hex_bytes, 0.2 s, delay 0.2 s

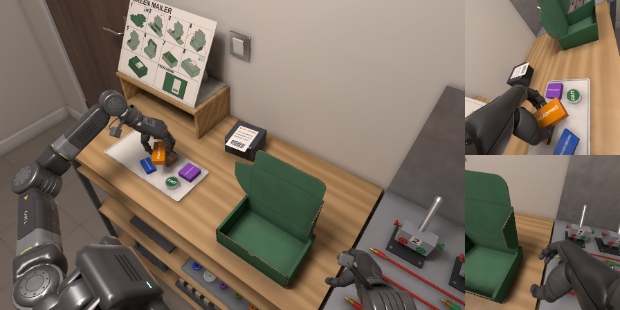R 251 744 326, -39 87 31, 67 4 74, 52, tips 15 13 124, 24 81 125, 6 80 125, -10 40 66, -21 39 60. L -246 772 750, 0 100 1, -100 0 -6, 36, tips 15 -21 124, 25 -72 125, 7 -72 125, -10 -42 56, -22 -41 51. Base. Camera 1686, 0 73 69, 100 0 0

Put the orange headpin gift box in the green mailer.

7FC80280080080080073B8008008008008008008008008008008008008008008009AF66B7A98008068D4C6F800800800800800800800800800800800800800800800800800800
